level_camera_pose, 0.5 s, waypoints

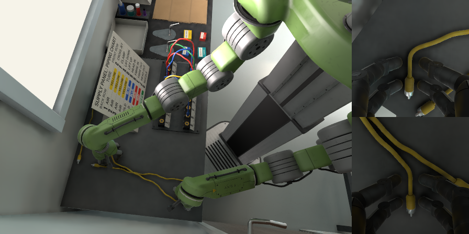R -261 960 206, 2 100 -5, -90 -1 -45, 23, tips 19 -19 147, 18 19 147, -18 19 146, -18 -19 146. L 63 960 36, -4 100 -3, -58 0 81, 22, tips 19 19 147, 18 -19 147, -18 -19 147, -18 19 147. Base. Camera 1776, 3 92 39, 100 -3 0
R435740302502600495410499455023t500500500i500500500m500500500r500500500 L516740259496600497442500581022t500500500i500500500m500500500r500500500 B500500500

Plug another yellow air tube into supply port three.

R435741302502600494410500455004t500510500i500490500m500494501r500506501 L516741259496600497442500581004t500490500i500509500m500507500r500493500
